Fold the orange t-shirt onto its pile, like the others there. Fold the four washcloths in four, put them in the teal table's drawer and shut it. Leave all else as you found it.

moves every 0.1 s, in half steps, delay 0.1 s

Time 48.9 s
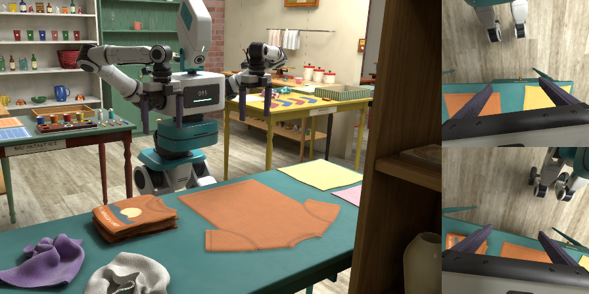C517 R450592605500600500576500565128e381532634 L536591655500600500576500565128e564535724

hold
R505486485495502497500 L510486489495502496500
R514464462487508491500 L522466473487502489500
R521450448481510489500 L530452461482504487500
R524446443479510488500 L534450459480504486500
R525446441478510487500 L535450459480504486500
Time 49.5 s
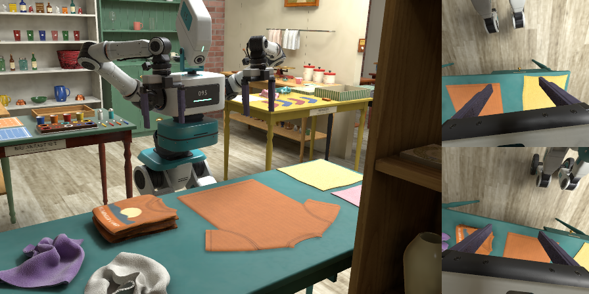C517 R453584597506599490579501561128e382530635 L541583649507599490577500564128e562533724

R522446442478512485500 L534448459480504486500
R521446443478512485500 L534446459478504485500
R521446443479510488500 L534448459479504483500
R522444442479510488500 L534448459481504484500
R522444442478510487500 L532448458480506486500
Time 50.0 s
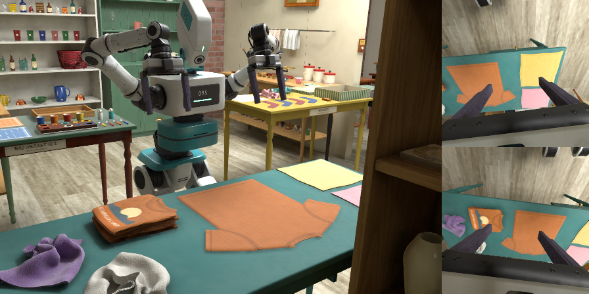C517 R460569581517594470585501552128e385526636 L551569638521594472580500560128e559529725

R519446443478510487500 L534448459480506486500e488484507
R521444443478510487500 L533446460478504485500e488484507
R516458459485508490500 L524460469484502488500
R507482481 L512482486
hold
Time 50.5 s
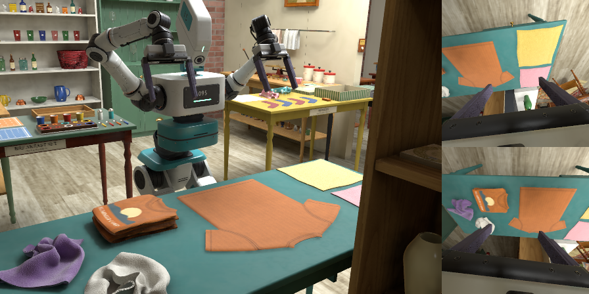C517 R465557568523586454589500545128e389523637 L559556629530585457582500557128e556525726

R500500500498500499500
hold
hold
B500500497
B502500490
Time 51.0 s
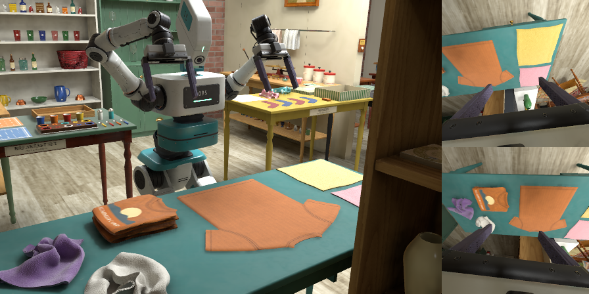C517 R465556568523585453589500545128e389523637 L559556629530585457582500557128e556525726

B504500479
R498502499 L498502499 B505500468
B506500458
L498500499 B508500450
R498500499 L499500497 B509499442
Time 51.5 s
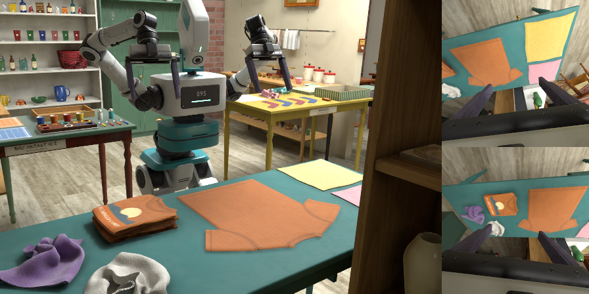C517 R448556566518585451594500534128e381523643 L548556616525585454588500548128e556525715

B510499435
B511499429
L497500501 B512499425
R500500500 B512499422
R497500501 L498500499500502500500 B512499421
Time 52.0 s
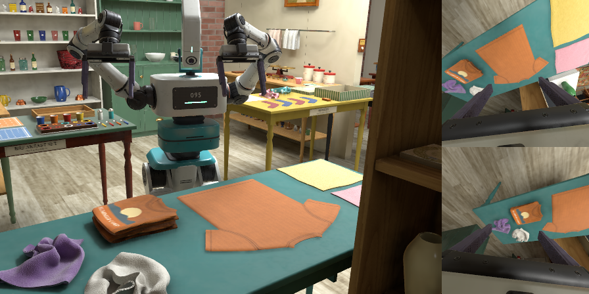C517 R408557569505585448600500509128e364523659 L518557591512585449597500524128e551525686

B512499421
B512499422
B511500425
B511500430
B510499435
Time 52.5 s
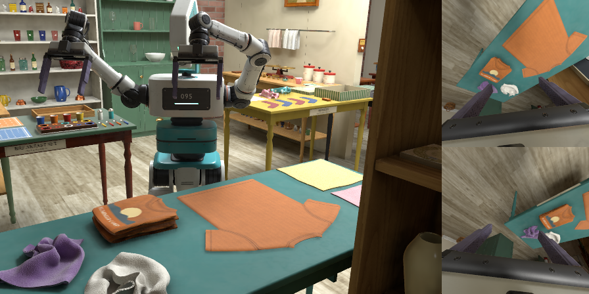C517 R366557585490585449598500480128e351523685 L478557574497585448600500494128e537526655

R501500498 B509499442
R501500498 L500500500 B508500450
B506500459
L504500500 B505500468
R500500500 B503500479
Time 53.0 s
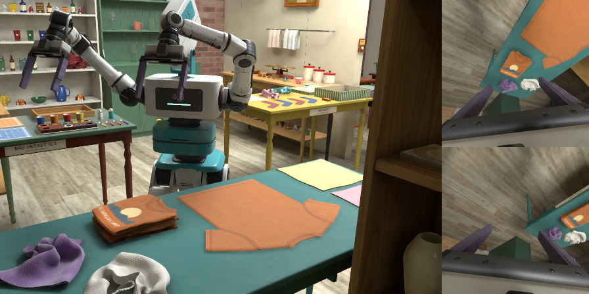C517 R343556602480585452592500461128e346523704 L449557570487585450597500475128e522526636

B502500489
R504500497 L504498500500498500500 B505500497
L503498499 B517500500
L500502496500500500500 B533500501
B547500500
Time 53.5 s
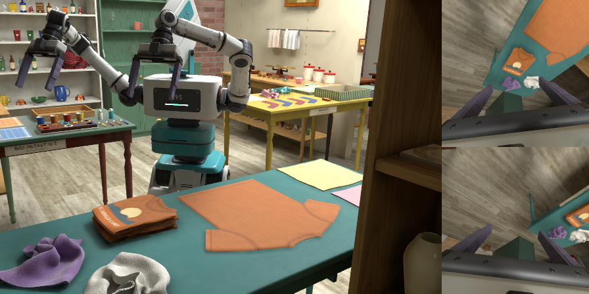C517 R339556600478585452591500458128e345523704 L445556566486585449596500473128e518525630

B553500500
B551500500
B542500500
L500498504 B529500500
B513500500
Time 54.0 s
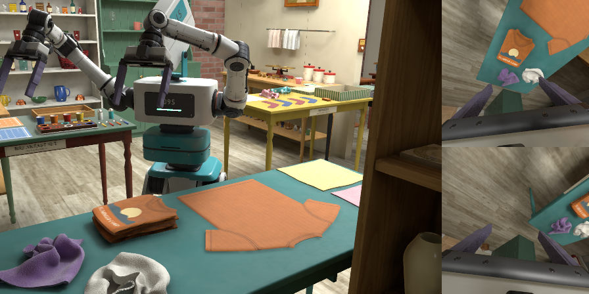C517 R334557574478585453591500458128e341523679 L440557539486585450596500472128e514525605

B503500505
B502500515
B507500527
L503504495 B512500538
R502502496 B516501548
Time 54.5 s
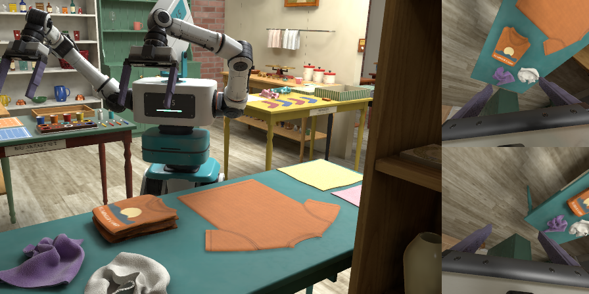C517 R340556564481585451593500464128e340523669 L448556536489585449598500478128e517525603

L503500499 B518501557
R504500497 B520501564
L503500499 B522501570
B524501575
B524502577
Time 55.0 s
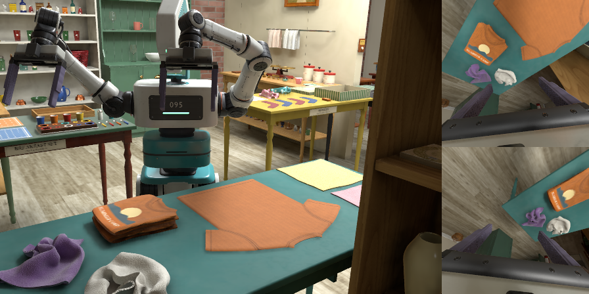C517 R370557529493585448599500487128e345523634 L482556527501585448600500501128e532525608

B524502578
R502498501 B524502577
B523501574
B522501570
B520501564
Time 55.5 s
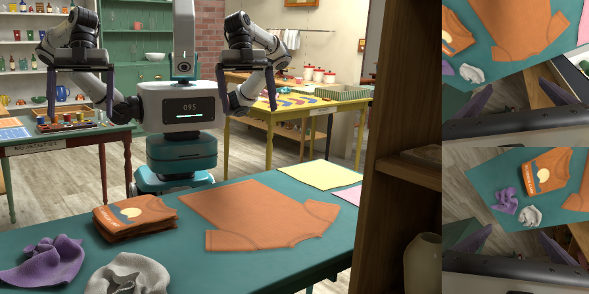C517 R418557498508585449599500515128e364523591 L525557528516585450595500530128e550526620

B517501556
B514501546
R497498501 L497498501 B511501536
R496500500 B508500526
B504500515
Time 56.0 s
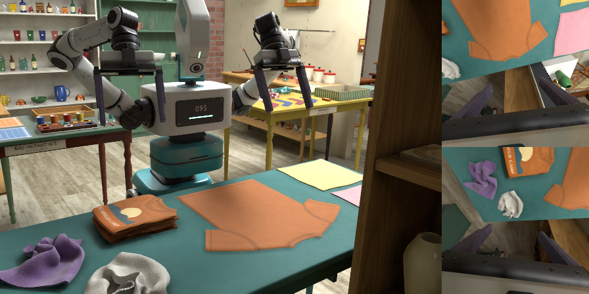C517 R451556486517585451594500533128e383523565 L551557535524585454589500547128e560526631

R495500502 L496500498
hold
hold
hold
L500500500
hold
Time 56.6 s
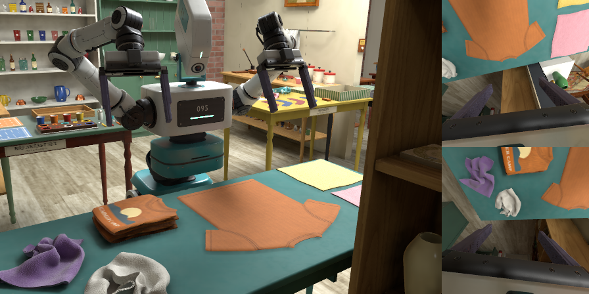C517 R453557485518585451594500535128e385523563 L553557535525585454588500548128e561526632

hold
hold
L508518506501486507460
L518534513500474513460
L522542515498468517460
L522540515498468517500
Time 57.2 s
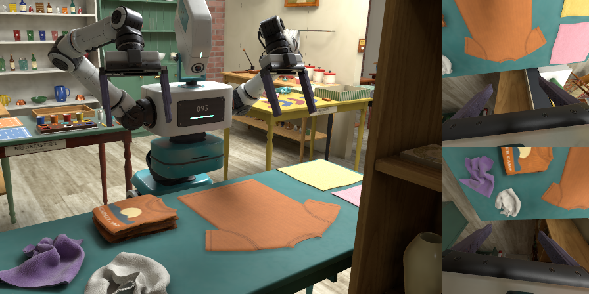C517 R453557485518585451594500535128e385523563 L556561537525587457581505559128e562526633

L520540514500468518460
L520540514500470518460
L520540514500470518464
L522538515500468518500
L520540514501468516500
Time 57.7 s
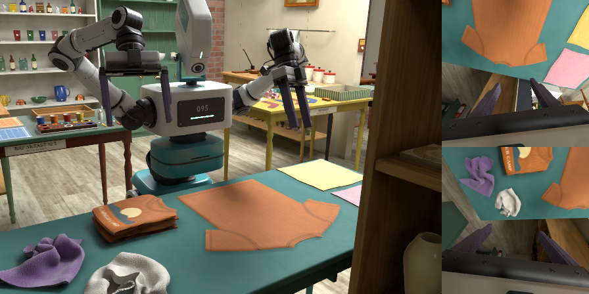C517 R453556485518585451594500535128e385523563 L561572541522590464558518580071e568530635

L520540514501468516500
L518540513500470518500
L519540516500470518500
L519540516498468517500
L520540514499468515500e516510512
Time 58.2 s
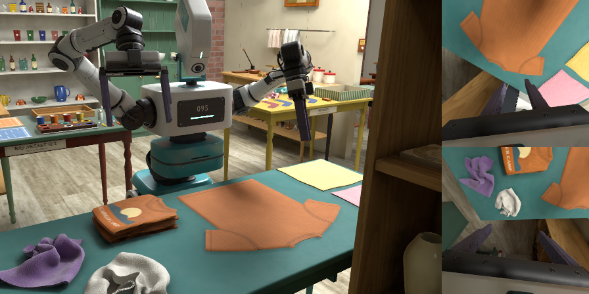C517 R453557485518585451594500535128e385523563 L566583545517594469528525593052e573534637

L518540513501470516500
L518538513500470518500
L518538513500468518500
L520538514500468518500
L518540513498470517500
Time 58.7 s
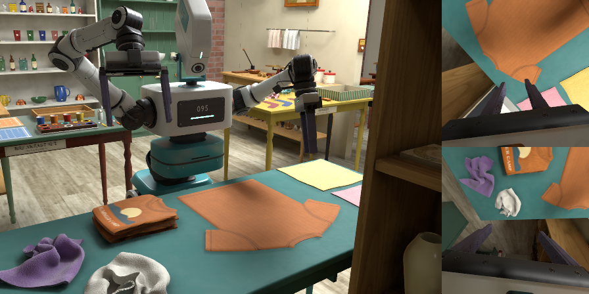C517 R453556485518585451594500535128e385523563 L571594549511596473495527596052e578538640

L519540511499470515500
L518538513501468516500
L518538513500468518500
L518538513498468517500
L518540513498470517500
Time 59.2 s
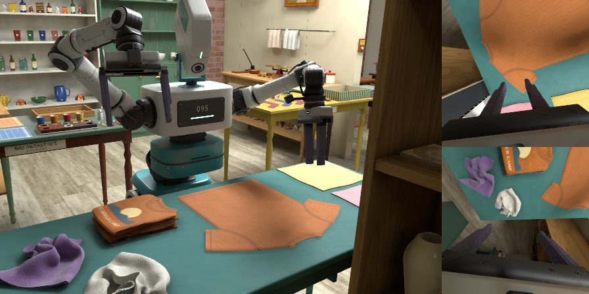C517 R453557485518585451594500535128e385523563 L576605553503597475463525589052e584544644

L519538511500470518500
L519538511501468516500e513514515
L519538511501468516500
L518538513498468517500
L521540512498470517500
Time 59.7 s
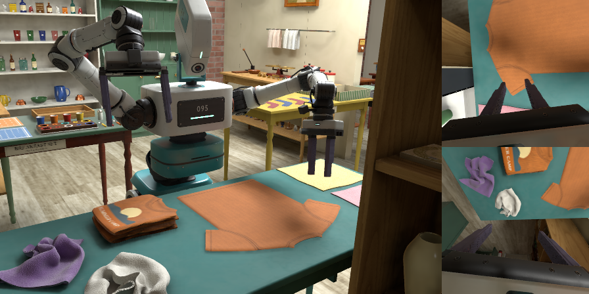C517 R453557485518585451594500535128e385523563 L581615556495596474435517574052e588549648

L519538511498470517500
L517538511500468518500
L519538511501468516500
L519538511499468515500
L517536511499472515500
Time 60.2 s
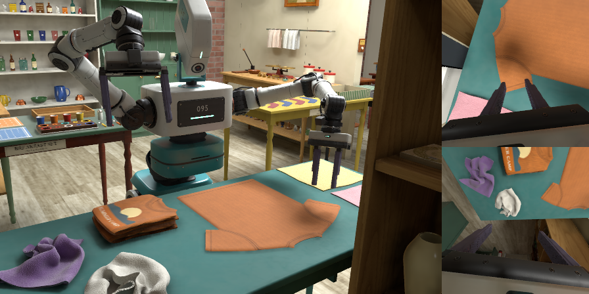C517 R453557485518585451594500535128e385523563 L586626559489595471414505551052e592556654

L512522508499482511500
hold
hold
hold
hold
R498500499
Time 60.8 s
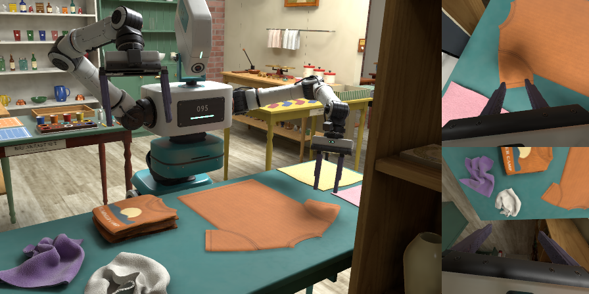C517 R453557485518585451594500535128e385523563 L588630561486594469409500541052e594559657

R492502498502504496500
R483506498504508493500
R475510497506512487500
R469512496510514485500
R462516495511518481500
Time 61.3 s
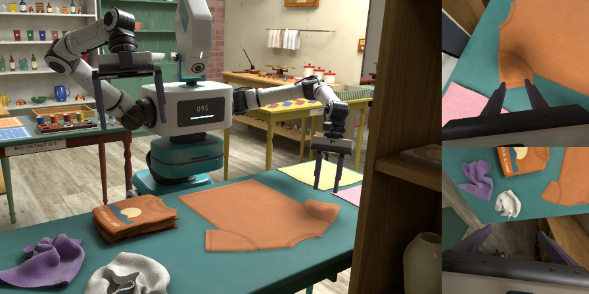C517 R449558485521586453596492528128e382525563 L588629561486594469409500541052e594559657

R458522495515522478500e466524506
R454530498517524475500e463530507
R453536500520526472500e458540504
R455542500524528469500e457548501
R461550503527530467500e458554499
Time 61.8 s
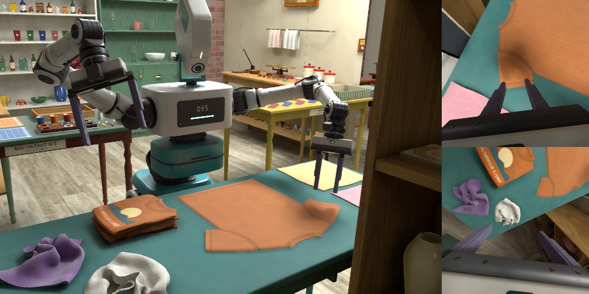C517 R437566484532587462594467504128e372533563 L588629561486594469409500541052e594559657

R468558507531530464500e457566497
R478564509535530461500e460570496
R488570512539530461500e465578494
R502574514542528460500e474580489
R518578518545526462500e480590486
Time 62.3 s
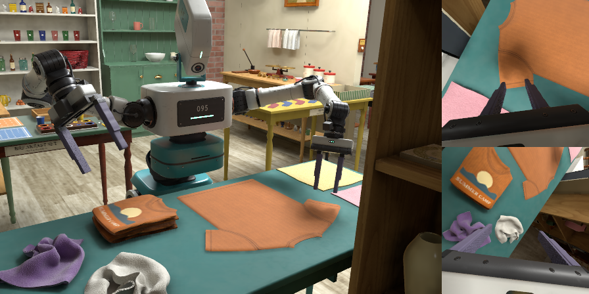C517 R431583486553582478573442463128e361552562 L588629561486594469409500541052e594559657

R532580520549522464500e492592480
R549582524552518467500e503596475 Le497494496
R565580527552516472500e514598471 Le497492496
R582576533552512476500e528598465
R601570538552506481500e542592460 L500502500
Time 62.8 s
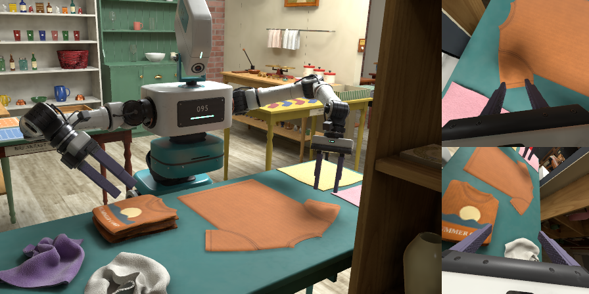C517 R444604492574567502545452425128e360578556 L588629561486594469409500541052e593558656

R616566546553502488500e557586457
R631550555548498492500e572582453
R641538567546492498500e584568452
R648528579543488503500e593550450
R649514591536484509500
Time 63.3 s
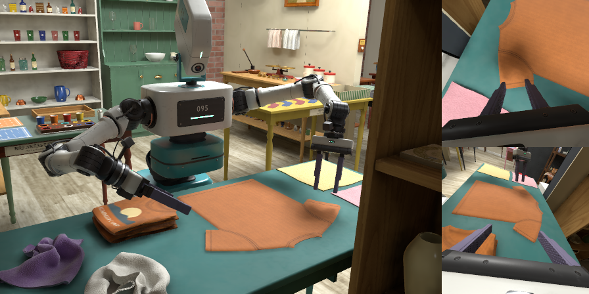C517 R478619508577554532545489411128e378601544 L588629561486594469409500541052e593558656

R648502603531482513500
R641494613524480519500
R629490623518478522500e621498466
R617486629510478525500e621480472
R602486632504480529500e619470480
